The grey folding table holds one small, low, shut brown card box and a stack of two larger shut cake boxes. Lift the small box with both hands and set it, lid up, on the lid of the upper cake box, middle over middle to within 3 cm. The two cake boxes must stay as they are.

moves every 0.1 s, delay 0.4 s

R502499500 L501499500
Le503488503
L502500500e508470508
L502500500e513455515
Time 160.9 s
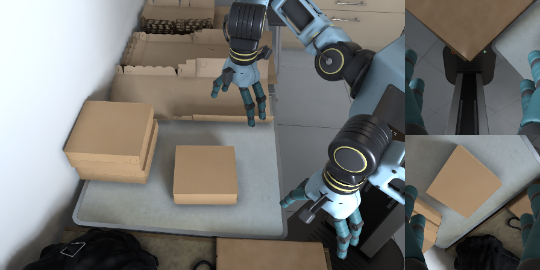C548 R522637401500600500564500423112t519434631i519566631m481566631r481434631e547594472 L555642326500600500436500576112t519566631i519434631m481434631r481566631e617599283

Le515448522
Le514448529
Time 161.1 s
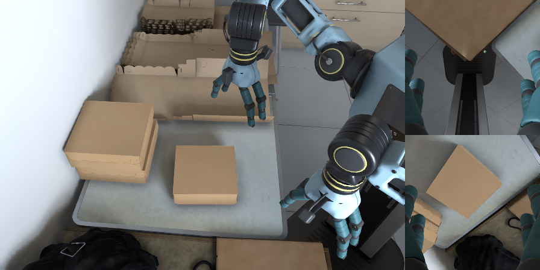C548 R522637401500600500564500423112t519434631i519566631m481566631r481434631e547593472 L555642326500600500436500576112t519566631i519434631m481434631r481566631e617599283

Le513451535
R501500500 Le512455540
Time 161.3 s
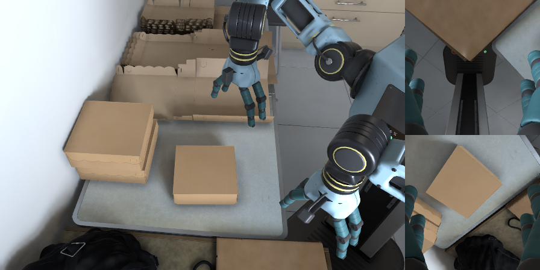C548 R522637401500600500564500423112t519434631i519566631m481566631r481434631e547593472 L555642326500600500436500577112t519566631i519434631m481434631r481566631e618595284

Le510459545
R501500500499501500500t500507500i500493500m500493500r500507500 L500498502502500501500e507468542
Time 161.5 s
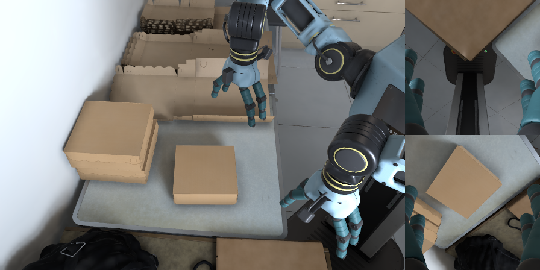C548 R522637401500600500564500423112t519434631i519566631m481566631r481434631e547593472 L555642326501600500436501577112t519566631i519434631m481434631r481566631e621587287

R499502497495506499500t500512500i500488500m500488500r500512500 L495500513507503503500
R496506496492513498500t500507501i500495501m500495501r500505501 L490502527514507505500
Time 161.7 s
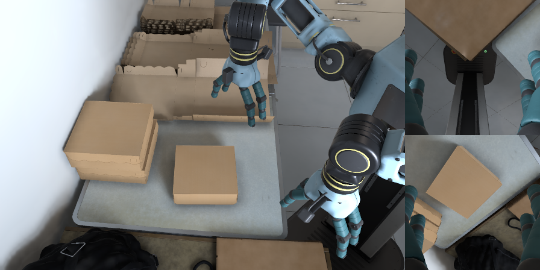C548 R522637401500600500564500423112t519434631i519566631m481566631r481434631e547593472 L555642326501600500436500577112t519566631i519434631m481434631r481566631e624575295

R490510500490523498500t500508501i500486502m500486502r500514502 L484502546522511509500
R485514508491531499500t500503499i500497499m500497499r500503499e519499512 L481499561530514512500
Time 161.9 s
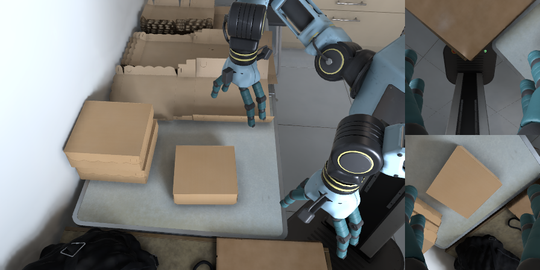C548 R522637401500600500564500423112t519434631i519566631m481566631r481434631e547594472 L555642326501600500436500577112t519566631i519434631m481434631r481566631e625571299

R481516519495539500500t500502499i500499499m500499499r500501499e528488513 L481494571535515515500
R479518529498544501500t500502500i500498500m500498500r500502500e532481510 L483489574538514517500
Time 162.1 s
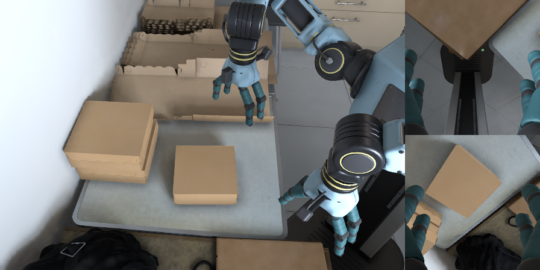C548 R521638400501600496560496420097t519444632i519557632m481557632r481443632e547595473 L553642330498600506438494578112t519566631i519434631m481434631r481566631e625568304

R478521534499547501500t500515501i500478501m500478501r500522501e531480507 L484483574540512519500
R479523536499548501500t500499499i500501499m500501499r500499499 L484478571542508520500
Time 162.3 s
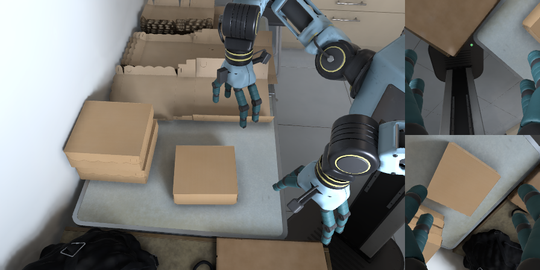C548 R519640401501599490546491412089t519447632i519552633m481552633r481448633e549596475 L550643339494598521445479581112t519566631i519434631m481434631r481566631e623571302

R480527536498549500500t500495499 L482474566543503521500
R482530536497550500500i500511498m500511498r500489498 L480473557543497522500
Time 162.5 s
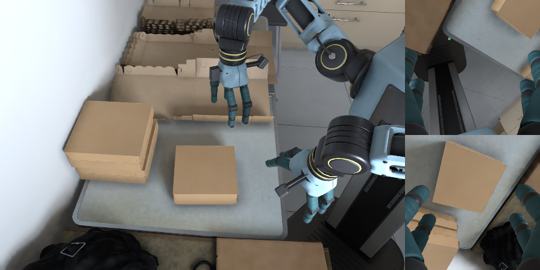C548 R516642404500599488530489405090t519447631i519553632m481553632r481447632e552595476 L547642349490593536452464580112t519566631i519434631m481434631r481566631e622573299

R485533534496551499500 L475476545541489521500
R489536533495551499500 L470484530538480519500
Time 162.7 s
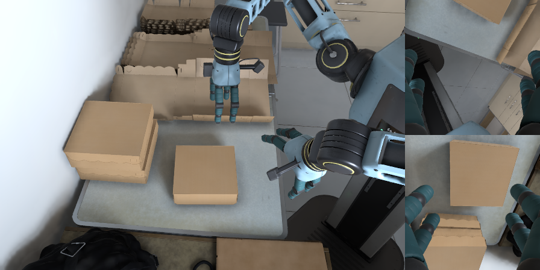C548 R511647411496599488497488401071t519455632i519543633m481543633r481458633e560590478 L544638364483577561464438570112t519566631i519434631m481434631r481566631e618582293

R493540529494550498500 L463499512533471514500
R496543526493549497500 L459516495526464510500
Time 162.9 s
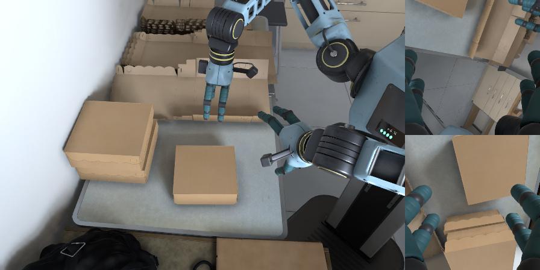C548 R509651415493599488476487404086t519448631i519550632m481550632r481450632e562589478 L541635373478564574471423557112t519566631i519434631m481434631r481566631e617586291

R500542520493544496500e499492494 L459536481517461504500e492542500
R503540515493539496500 L464550472509460500500
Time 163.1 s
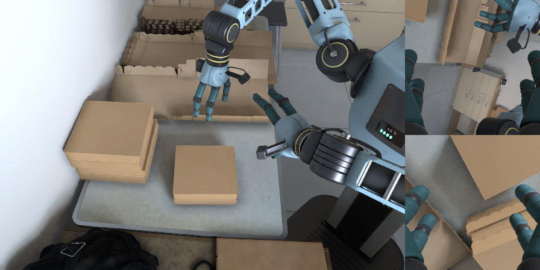C548 R505658422490599488443484419090t519446631i519553631m481553631r481447631e566586479 L535630382463538585479408532112t519566631i519434631m481434631r481566631e613600286

R505536509493532496500 L472561466502462495500
R506532505493527496500 L481566463496465492500
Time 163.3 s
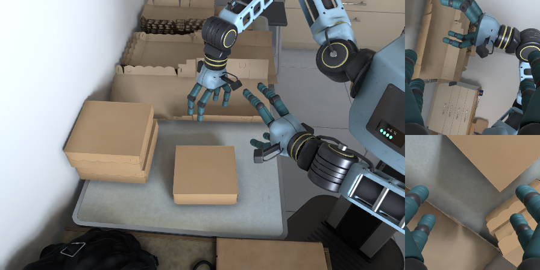C548 R504665427488598487422483439091t519446631i519553631m481553631r481447631e568585478 L527631382446521582480403512112t519566631i519434631m481434631r481566631e612609285

R507529501493523496500 L488568462492469490500
R507526499494521496500 L494567463489472488500
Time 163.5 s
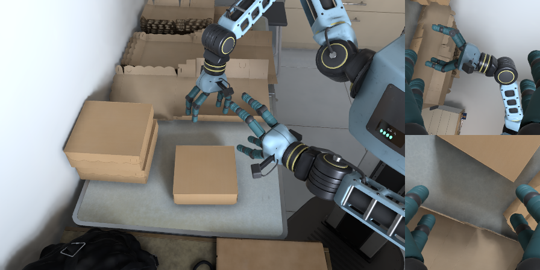C548 R504672429488598485410483460091t519446631i519553631m481553631r481447631e567584477 L520638378430516569479402501112t519566631i519434631m481434631r481566631e611615285

R507521498495516497500 L499556468490477489500
R506515498496512497500 L502542476491483491500
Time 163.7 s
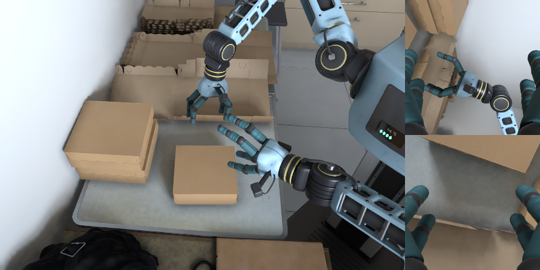C548 R505678430487598483404484476091t519446631i519553631m481553631r481447631e566584477 L516649372418519554475403497112t519566631i519434631m481434631r481566631e609616287

R504508499 L503524486
L503511494497495497500
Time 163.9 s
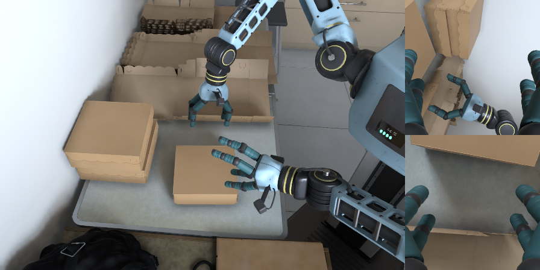C548 R506682430487597481402485489091t519446631i519553631m481553631r481447631e564584476 L514661365412527539470405498112t519566631i519434631m481434631r481566631e607616289

L502504498
hold
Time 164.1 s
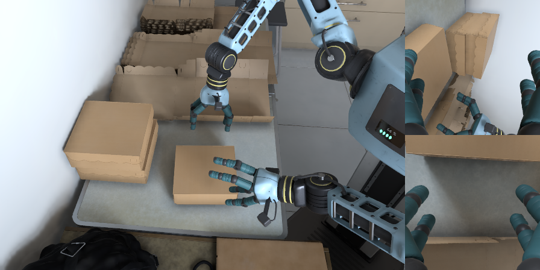C548 R506685430488597480401487496091t519446631i519553631m481553631r481447631e563584476 L514667361410532530466406499112t519566631i519434631m481434631r481566631e606616290

hold
hold
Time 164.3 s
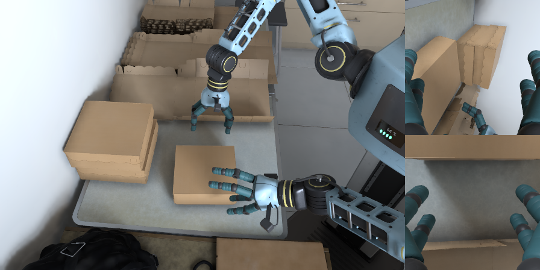C548 R507687430488597479401488500091t519446631i519553631m481553631r481447631e562585476 L514672359410536523463407500112t519566631i519434631m481434631r481566631e605616292

hold
hold
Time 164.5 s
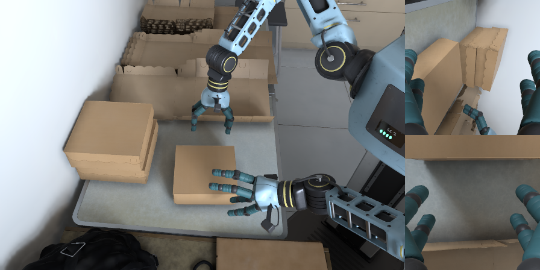C548 R507687430488597479401488500091t519446631i519553631m481553631r481447631e562585476 L514672359410537523462407500112t519566631i519434631m481434631r481566631e605616293

R502498500 L502498500
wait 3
R501501499 L502501501
R501510496 L502510504
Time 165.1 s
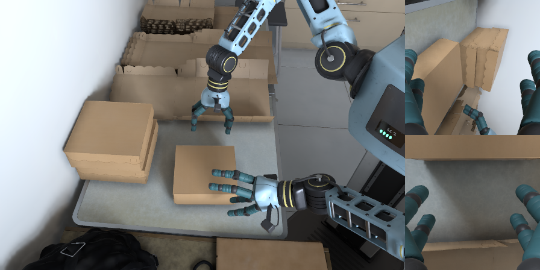C548 R507686430488597479401488500091t519446631i519553631m481553631r481447631e562585476 L514672359410537523462407500112t519566631i519434631m481434631r481566631e605616293

R502521493 L502521508
R502531490 L501532511
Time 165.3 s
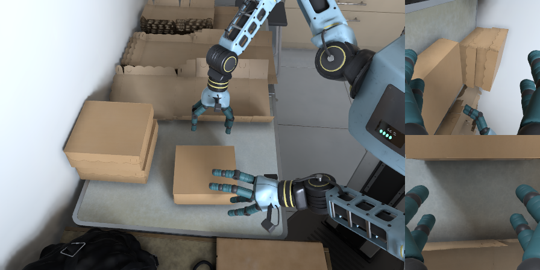C548 R507686430488597479401488500091t519446631i519553631m481553631r481447631e562585476 L514672359410537523462407500112t519566631i519434631m481434631r481566631e605616293

R501536488 L501536513
R501529486 L501530514
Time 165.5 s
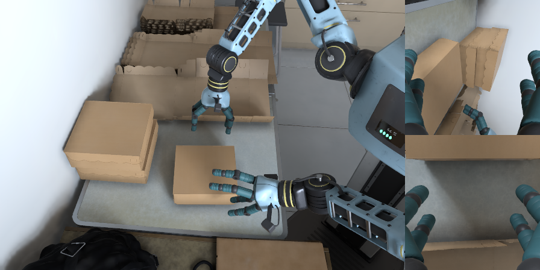C548 R507687430488597479401488500091t519446631i519553631m481553631r481447631e562585476 L514673359410537523462407500112t519566631i519434631m481434631r481566631e605616293

R502520485 L502520515
R502509485 L501509514
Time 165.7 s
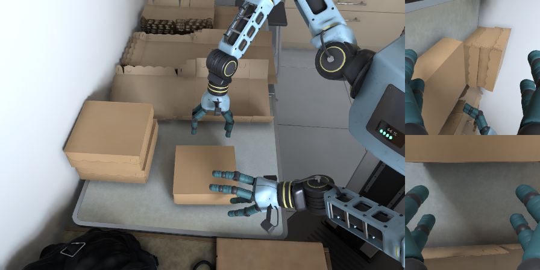C548 R507691429488597479401488500091t519446631i519553631m481553631r481447631e560586476 L514676360410537523462407500112t519566631i519434631m481434631r481566631e604618293

R502502487 L499502513
R501493492 L497493508
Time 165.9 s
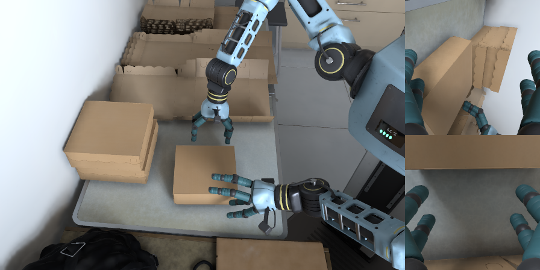C548 R507697426488597479401488500091t519446631i519553631m481553631r481447631e555589475 L514682362410537523462407500112t519566631i519434631m481434631r481566631e603623295

R500482494 L496482505
R498464496 L496464504501500501500
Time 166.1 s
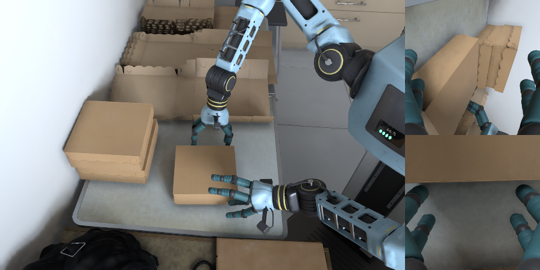C548 R507700424488597479401488500091t519446631i519553631m481553631r481447631e552591474 L514685365410537523462407500112t519566631i519434631m481434631r481566631e602627297

R497446497500499501500 L497446504502500502500m500504502
R495434497 L497434504503500503500m500506502e503457496
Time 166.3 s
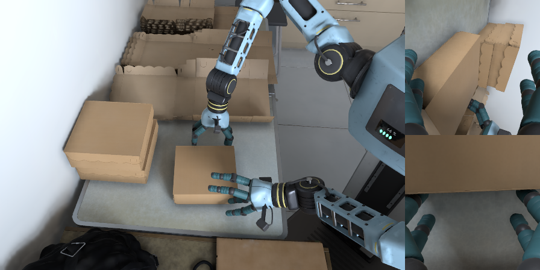C548 R507700422488597480401488500091t518447631i519554631m481553631r481447631e550593474 L514686367410537522462407501112t519566631i519434631m481432630r481566631e601627299

R493430498499498500500t502498500 L496428504503501504500m500507503
R491429498 L494428504503501504500m500508503
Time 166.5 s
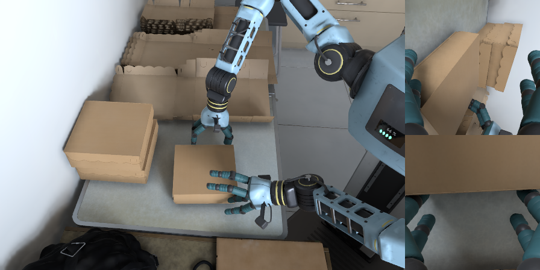C548 R507697422488597480401488500091t517447631i519554631m481553631r481447631e551592474 L513683367410537522462407501112t519566631i519434631m481430629r481566631e601626299

R489429498499497499500 L493428504503501505500m500508503
R488429498i500498501 L493428505503501505500m500508503
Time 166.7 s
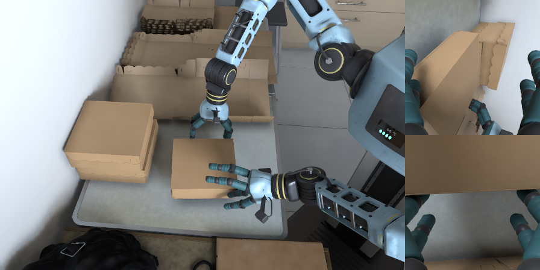C548 R505686422487597480401487499091t517447631i519554631m481553631r481447631e558586475 L512671367409536522463407501112t519566631i519434631m481430629r481566631e601617298

R488431498499497500500t502498499 L494429505503501505500m500509504
R489439497499497500500e502497499 L494437504503501505500
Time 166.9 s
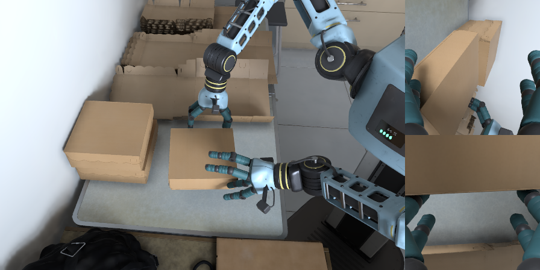C548 R504674422488597480401487498091t518447631i519554631m481553631r481447631e563584476 L511660367409534523465406501112t519566631i519434631m481430629r481566631e602609298

R491451497 L495449504504500504500m500509504
R495468497i500498500 L497467504503500503500
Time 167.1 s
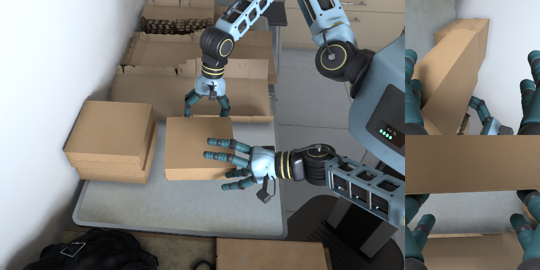C548 R502666422488597480401487497091t518447631i519554631m481553631r481447631e565584477 L510651367409533524467406501112t519566631i519434631m481431630r481566631e603606298

L499482504m500509503
Rt502497500 Lm500510503
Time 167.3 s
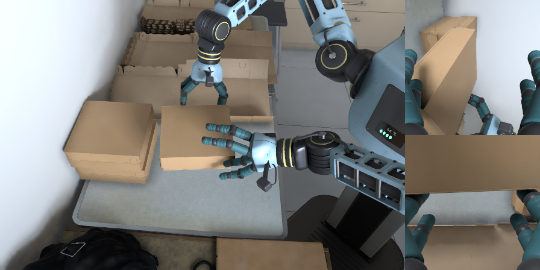C548 R499652422488597479401487496091t518447631i519554631m481553631r481447631e567584477 L509638367408530525469405501112t519566631i519434631m481432630r481566631e606596298

hold
hold
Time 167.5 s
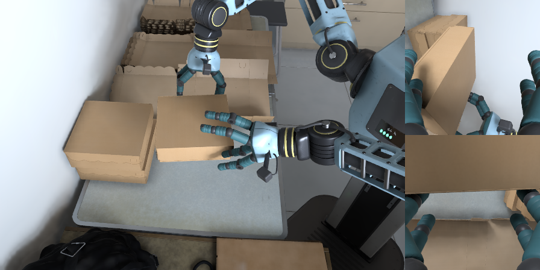C548 R497646422489597479401487495091t519447631i519554631m481553631r481447631e567583477 L508631367408529525471404501112t519566631i519434631m481432631r481566631e607592299

L501498504
R497497497499498500500i500498500 L498496504503500503500
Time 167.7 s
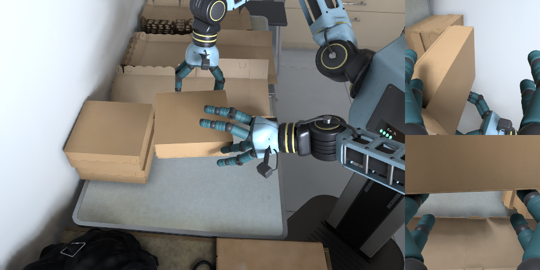C548 R497645422489597479401487495091t519447631i519554631m481553631r481447631e567583477 L508630367407528525471404501112t519566631i519434631m481433631r481566631e608592299

R487494497499496500500 L492493506504501506500m500510503
R473490498500494500500 L484489507504502510500
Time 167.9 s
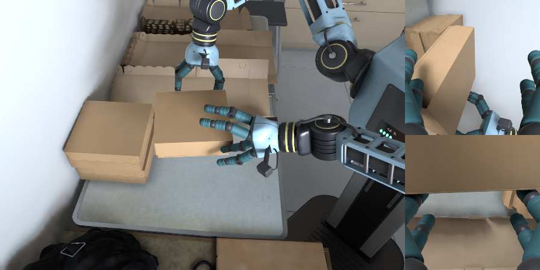C548 R497644422489597479401487495091t519446631i519554631m481553631r481447631e567583477 L508630367407528525471404501112t519566631i519434631m481433631r481566631e608591299

R458486498500492500500 L476485509504504514500m500510504
R448484498500490500500 L470483511503505517500
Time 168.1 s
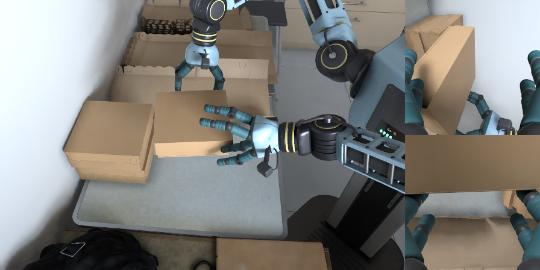C548 R497644422489597479401487495091t519446631i519554631m481553631r481447631e567583477 L508630367407528525471404501112t519566631i519434631m481433631r481566631e608591299

R443484497499489500500e449519479 L467483512503505519500
R441486498499489501500i500498501e450515471 L466484514501505520500m500511504
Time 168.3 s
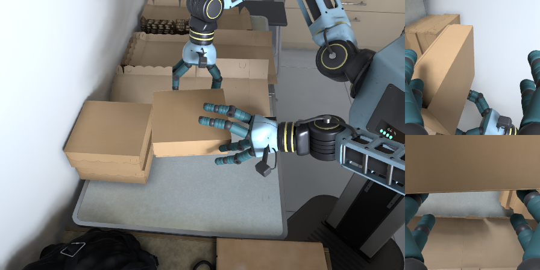C548 R493643423489597479401487492091t519446631i519554631m481553631r481447631e563584476 L505628368407524526475403501112t519566631i519434631m481433630r481566631e607594299

R441488498499489501500t501498499e453507462 L466486515500506520500m500512504
R441490498499489501500e454500451 L466489516498506520500m500513504
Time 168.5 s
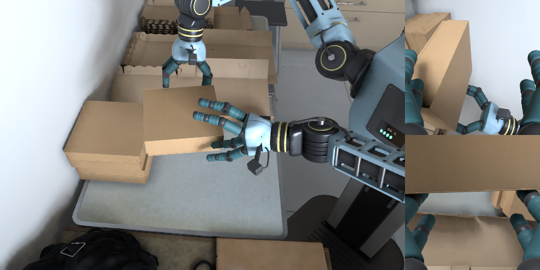C548 R487641423491597479402488488091t519446631i519554631m481553631r481447631e559585475 L502626369406518528481402501112t519566631i519434631m481433631r481566631e606595299

R440492498499488501500i500497501e454498438 L465491516497506520500m500514505
R445495496499489501500 L468493516497505518500
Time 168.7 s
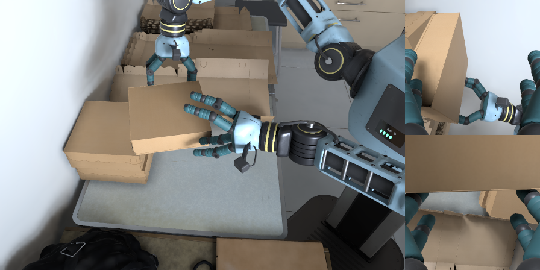C548 R477638423492597478402488481092t519446631i519554631m481553631r481447631e551589472 L496623370406510531491400502112t519566631i519434631m481431630r481566631e603601300

R455497494499491502500t501497500 L474497513497504515500m500513504
R471499492499493502500 L483501509498502510500
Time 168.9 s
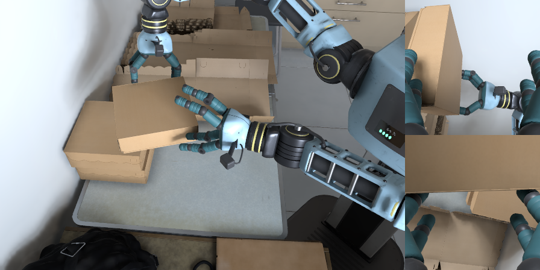C548 R467636423494597478404489476092t519447631i519554631m481553631r481447631e543590467 L490621372406500535501400504112t519566631i519434631m481432630r481566631e600607303

R486499492
Ri500497500 L500500505m500512504
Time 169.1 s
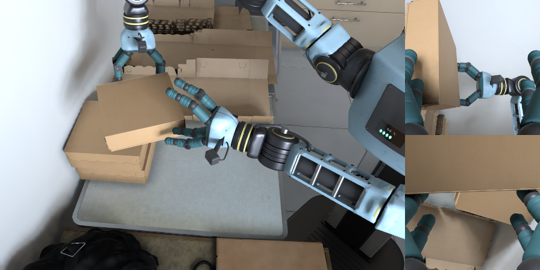C548 R457635424496597477405489470092t519447631i519554631m481553631r481447631e535589457 L484619375408492538512401507112t519566631i519434631m481433631r481566631e597614307

hold
hold
